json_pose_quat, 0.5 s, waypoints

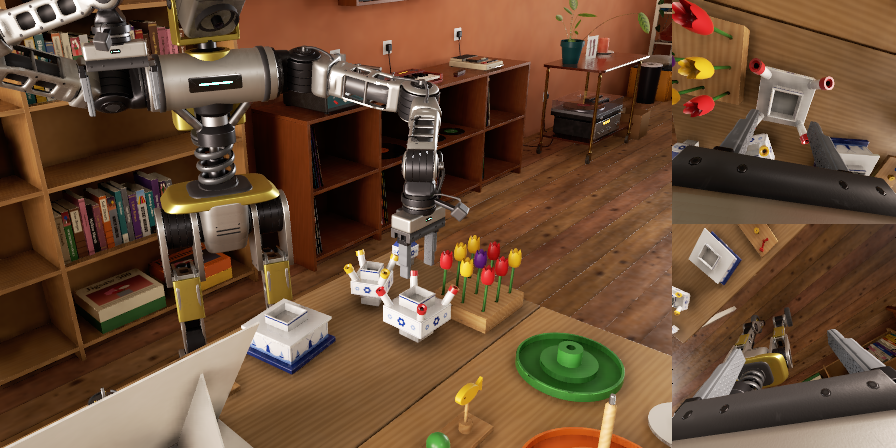R 240 -200 1237, 0 1 -100, 0 -100 -1, 110. L 519 300 921, 0 0 -100, 43 -90 0, 65. Base. Camera 1525 -210 1505, -87 29 -40, 33 94 -3
{"right": {"position": [0.240, -0.200, 1.237], "rotation": [0.003, -1.000, 0.000, -0.002], "gripper": 0.110}, "left": {"position": [0.519, 0.300, 0.921], "rotation": [0.002, 0.976, 0.219, 0.000], "gripper": 0.065}, "base": [0.000, 0.000, 0.000]}

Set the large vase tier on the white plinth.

{"right": {"rotation": [0.001, -1.000, 0.000, 0.000]}, "left": {"position": [0.523, 0.301, 0.901], "rotation": [0.006, 0.975, 0.220, 0.000]}}
